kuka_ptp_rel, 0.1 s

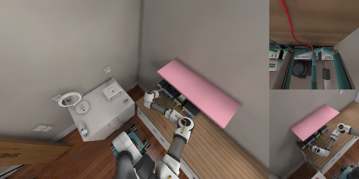R joints 92 -6 -117 91 32 -84 57, 679 205 799, 80 -4 -60, 33 87 38, 7, tips 0 -10 200, 5 3 196, -12 6 199. Torso joints 254. Base. Camera 128 47 1759, 30 35 -89, 76 -65 0

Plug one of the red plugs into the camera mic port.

PTP_REL {A1 -0.04, A2 0.00, A3 0.05, A4 -0.19, A5 0.01, A6 0.16, A7 -0.06}
GRIP(6.2)
